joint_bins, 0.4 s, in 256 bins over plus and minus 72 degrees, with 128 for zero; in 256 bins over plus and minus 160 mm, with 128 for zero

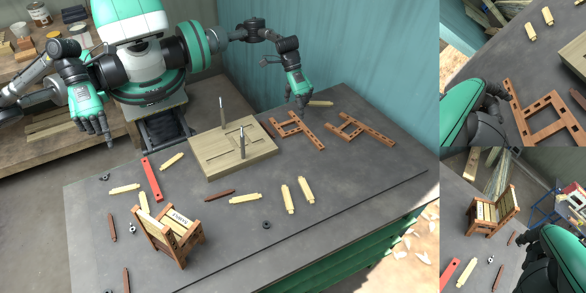R joints 126 57 -69 117 87 -101 58, 462 -177 305, 2 0 -100, 100 0 2, 72, tips 15 -12 123, 15 106 124, 6 44 74, -10 40 66, -21 39 60. L joints -46 70 75 122 81 -71 12, 432 447 100, -1 0 -100, -100 2 1, 61, tips 15 5 124, 16 -98 125, 6 -43 75, -10 -40 66, -21 -39 60. Torso joints 166. Base. Camera 1126 -80 843, -64 21 -74, 40 91 -9

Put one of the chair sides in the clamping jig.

127 128 128 128 128 129 128 190 128 128 128 128 128 128 128 128 128 128 128 128 128 128 128 134 129 109 128 118 137 132 161 128 128 128 128 128 128 128 128 128 128 128 128 128 128 128 130 128 128 128
